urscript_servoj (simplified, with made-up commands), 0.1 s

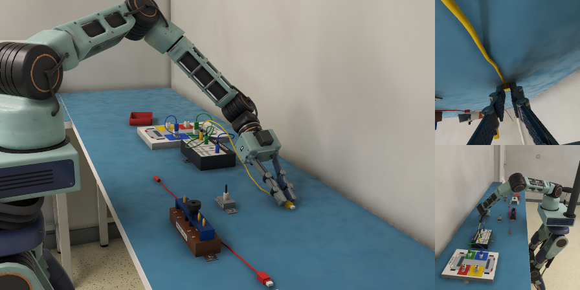R joints -36 71 -41 88 -20 45 -59, 566 -148 22, 1 -81 -59, 100 0 1, 13. Torso joints 395. Base. Camera -88 -997 479, 46 84 -30, 88 -48 2
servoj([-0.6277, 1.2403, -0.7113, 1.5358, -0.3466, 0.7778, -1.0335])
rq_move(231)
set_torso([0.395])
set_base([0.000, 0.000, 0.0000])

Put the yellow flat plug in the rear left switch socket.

servoj([-0.6320, 1.2247, -0.7145, 1.5455, -0.3499, 0.7812, -1.0380])
rq_move(255)
